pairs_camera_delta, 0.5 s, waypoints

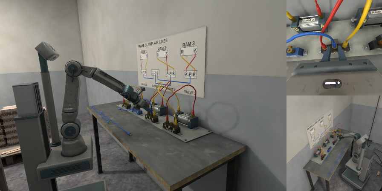R 38 107 1180, 64 59 49, 50 16 -85, 23. Base. Camera 429, -4 -98 -20

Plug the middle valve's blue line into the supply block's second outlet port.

position x=-66 y=-13 z=+25 rotation rx=+12.6 ry=+5.3 rz=+14.4 | base forward=+0 left=+0 turn_left=+0.0
